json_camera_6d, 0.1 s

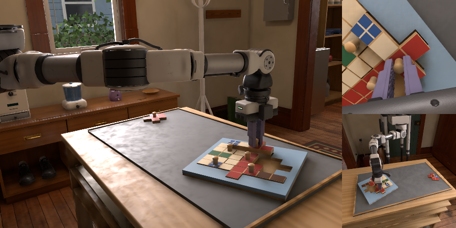R 239 77 850, 5 96 29, 89 -17 42, 14. Base. Camera 382, -5 -96 -28
{"arm": {"position": [0.239, 0.077, 0.850], "rotation": [-0.448, -0.235, 0.863, 0.893, -0.170, 0.418], "gripper": 0.014}, "base": [0.000, 0.000, 0.000]}

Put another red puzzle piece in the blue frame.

{"arm": {"position": [0.239, 0.083, 0.852], "rotation": [-0.445, -0.235, 0.864, 0.894, -0.169, 0.414], "gripper": 0.000}, "base": [0.000, 0.000, 0.000]}
